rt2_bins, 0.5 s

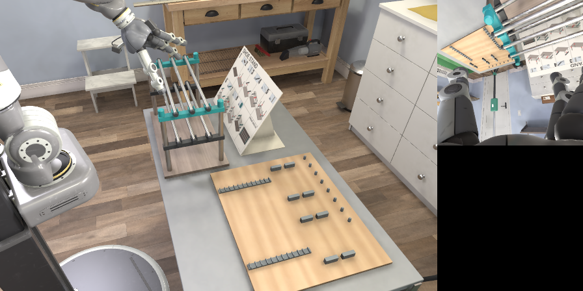R 478 58 411, 45 -35 -82, 72 68 10, 152, tips 0 -93 176, 30 124 157, 0 90 178, -30 122 159. Base. Camera 49 -799 900, 45 62 -64, 81 -59 -1

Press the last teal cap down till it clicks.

1 128 128 128 128 128 128 0 128 128 128 128 128 128 128 128 128 128 128 128 128 128 128
